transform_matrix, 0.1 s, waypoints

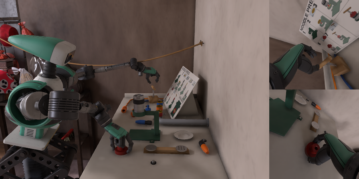R 435 -151 798, 0 1 -100, 95 -32 0, 57, tips 15 12 124, 23 85 125, 7 84 125, -10 40 65, -22 39 58. L 664 564 943, 19 45 -87, -97 -7 -25, 33, tips 15 -23 124, 24 -71 125, 6 -71 125, -10 -40 66, -22 -39 60. Base. Camera 485 -1179 1368, 2 96 -27, 100 -3 -3
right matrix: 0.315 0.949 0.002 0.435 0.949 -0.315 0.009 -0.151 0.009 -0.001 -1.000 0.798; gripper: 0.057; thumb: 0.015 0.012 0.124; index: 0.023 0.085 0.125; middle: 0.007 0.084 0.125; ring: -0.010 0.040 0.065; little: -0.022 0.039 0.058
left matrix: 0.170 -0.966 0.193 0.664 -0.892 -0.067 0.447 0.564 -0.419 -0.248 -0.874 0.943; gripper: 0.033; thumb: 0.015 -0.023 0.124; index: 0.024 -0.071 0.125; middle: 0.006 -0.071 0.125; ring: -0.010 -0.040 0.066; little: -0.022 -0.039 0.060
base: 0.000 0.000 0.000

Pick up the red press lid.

right matrix: 0.318 0.948 0.006 0.436 0.948 -0.318 0.010 -0.151 0.011 0.003 -1.000 0.806; gripper: 0.042; thumb: 0.017 0.037 0.120; index: 0.023 0.073 0.124; middle: 0.006 0.070 0.123; ring: -0.010 0.040 0.062; little: -0.020 0.040 0.055
left matrix: 0.170 -0.966 0.194 0.665 -0.892 -0.067 0.447 0.563 -0.419 -0.249 -0.873 0.944; thumb: 0.015 -0.022 0.125; middle: 0.006 -0.071 0.126; ring: -0.010 -0.041 0.065
